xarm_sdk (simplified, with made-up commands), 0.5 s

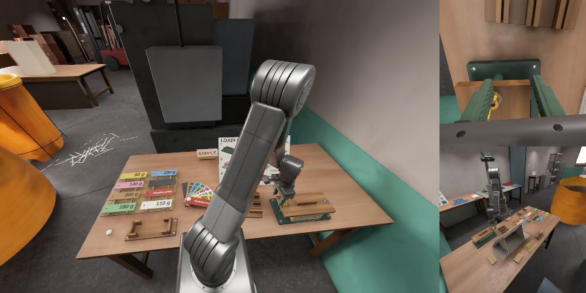R 278 -332 108, -1 -1 -100, 100 5 -1, 48. Base. Camera -85 -10 763, 77 -7 -64, -10 -100 0
arm.set_servo_cartesian([277.9, -331.8, 107.8, -179.5, 0.3, 92.7])
arm.set_gripper_position(375)
base.move(0.0, 0.0, 0.0)

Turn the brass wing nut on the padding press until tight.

arm.set_servo_cartesian([287.7, -381.8, 106.3, -179.6, 0.2, 92.6])
arm.set_gripper_position(370)
base.move(0.1, 0.0, 0.0)
